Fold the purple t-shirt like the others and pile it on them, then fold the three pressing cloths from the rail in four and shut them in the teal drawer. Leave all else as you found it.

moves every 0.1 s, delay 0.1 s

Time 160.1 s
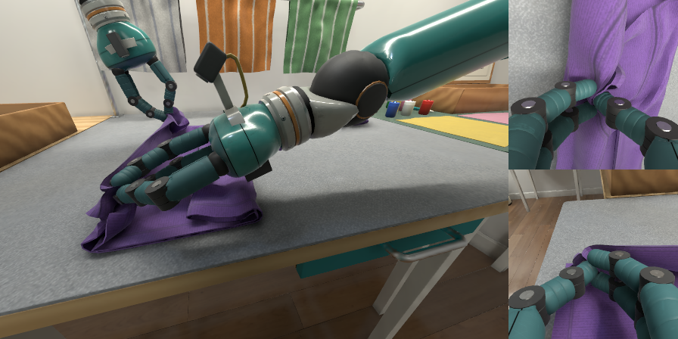C528 R471526286409535476474501597000t500495645i512503646m488504647e593478312 L453520347527596507593472525000t500509646i512495647m488497648e400463279 E485528

L505501502498500509500
R501500500 L506501502497500510500
R501500501 L506502501497500511500
R502500501 L506502501498500512500
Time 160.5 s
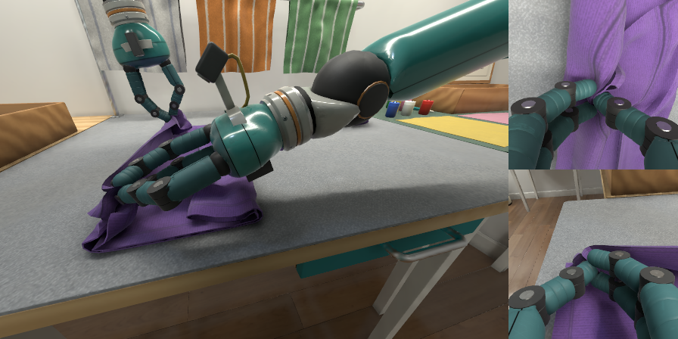C528 R472526286409535476474501597000t500495645i512503646m488504647e593477312 L455521348513599503596487525000t500509646i512495647m488497648e408461283 E485528

L506503501498500512500
L507503502499499512500
R501500500 L507503502499499512500
L506503501500499512500
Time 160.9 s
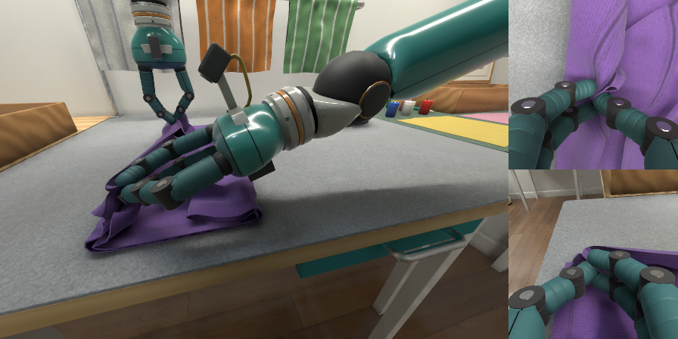C528 R472526287409535476474501597000t500495645i512503646m488504647e594477312 L458522349495600501596505526000t500508646i512495647m488497648e418458287 E485528

L506504501500499511500
L506503501500500510500
R501500500 L505503501500500510500
L504503501501499509500
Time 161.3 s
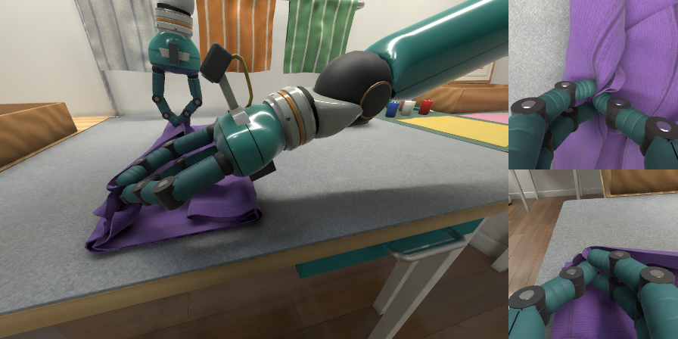C528 R472526287409535476474501597000t500495645i512503646m488504647e594477312 L460524349479598501594520527000t500508646i512495647m488497648e427458290 E485528

L504503501501499508500
L504503500500500507500
L503503501500500507500
hold
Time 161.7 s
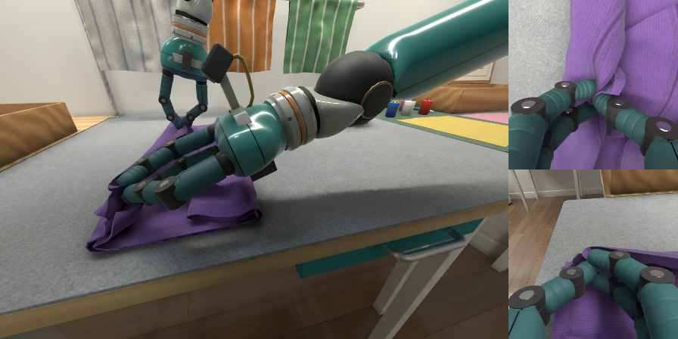C528 R473526287409535476474501597000t500495645i512503646m488504647e594476312 L461525349468595502591530527000t500508645i512495647m488497648e433458291 E485528

hold
R500500500
hold
hold
hold
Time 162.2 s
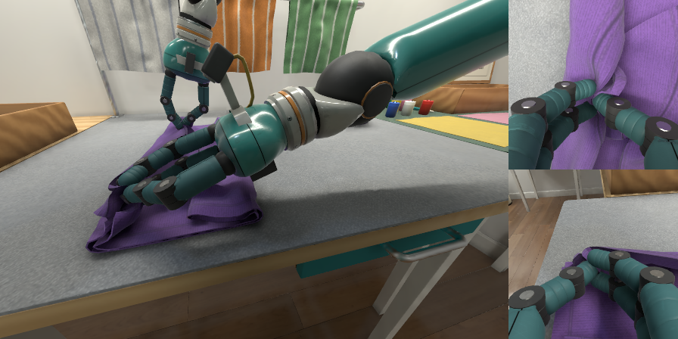C528 R473526287409535476474501597000t500495645i512503646m488504647e594476312 L461525349467595502591531527000t500508645i512495647m488497648e434458291 E485528

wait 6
R500501500 L498501499
R501501500 L496503498
L494503498
L494502499
